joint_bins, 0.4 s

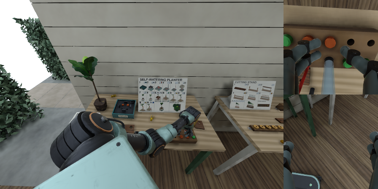R joints -57 12 137 0 -28 91, 306 -245 954, 78 7 -63, 17 -98 10, 126, tips 0 -75 146, 12 74 147, -12 74 147. L joints 35 -3 59 -2 -94 -37, 593 215 894, -1 0 -100, -79 61 1, 32, tips 0 25 146, 12 -24 147, -12 -24 147. Torso joints 833. Base. Head 53 39. Camera 102 69 1608, 46 63 -63, 80 -59 0

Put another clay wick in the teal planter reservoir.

128 128 128 128 128 128 255 128 128 128 128 128 128 128 128 128 128 128 123 128 132 128 66 128 128 128 128 128 128 128 128 128 128 128 128 128 128 128
